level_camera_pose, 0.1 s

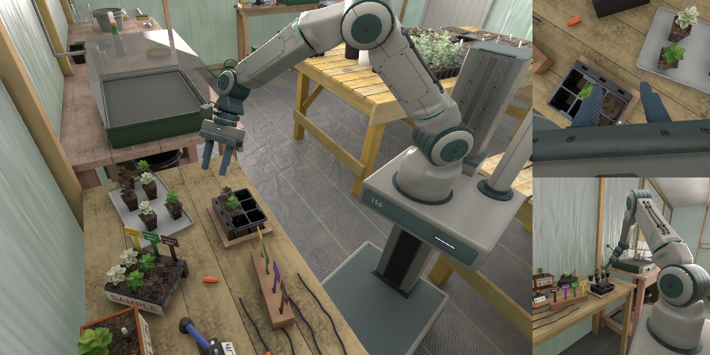R -136 511 674, -25 84 -48, -89 -1 46, 46. Camera 682, 1 63 78, 100 -1 0
R466628418475584452411499546046

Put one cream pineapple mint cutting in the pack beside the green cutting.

R453624415468584456419499559048
